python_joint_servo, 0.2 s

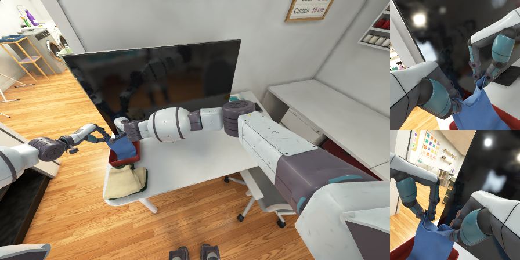R joints 76 3 -99 86 12 -45 90, 639 378 487, 20 37 -91, 81 45 37, 0, tips 21 50 154, 31 64 155, 7 57 152. L joints 57 82 -81 101 65 -1 27, 626 474 475, 33 -28 -90, -91 15 -38, 0, tips 22 -46 154, 32 -63 155, 9 -59 154. Torso joints 571. Base. Head -5 48. Camera 102 -7 1074, 67 -6 -74, -9 -100 0
right.servo_j([1.333, 0.054, -1.735, 1.495, 0.215, -0.793, 1.564])
right.gripper.move(0.000)
right.move_thumb(0.021, 0.050, 0.154)
right.move_index(0.031, 0.064, 0.155)
right.move_middle(0.007, 0.057, 0.152)
left.servo_j([0.986, 1.431, -1.419, 1.756, 1.135, -0.010, 0.473])
left.gripper.move(0.000)
left.move_thumb(0.022, -0.046, 0.154)
left.move_index(0.032, -0.063, 0.155)
left.move_middle(0.009, -0.059, 0.154)
torso.move(0.571)
base.move(0.000, 0.000, 0.000)
head.move(-0.086, 0.836)

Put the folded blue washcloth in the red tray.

right.servo_j([1.315, 0.051, -1.734, 1.469, 0.156, -0.775, 1.577])
right.gripper.move(0.001)
right.move_thumb(0.026, 0.087, 0.136)
right.move_index(0.028, 0.037, 0.143)
right.move_middle(0.007, 0.052, 0.149)
left.servo_j([0.827, 1.405, -1.249, 1.728, 1.107, 0.005, 0.458])
left.move_thumb(0.026, -0.084, 0.137)
left.move_index(0.028, -0.037, 0.143)
left.move_middle(0.007, -0.049, 0.148)
torso.move(0.569)
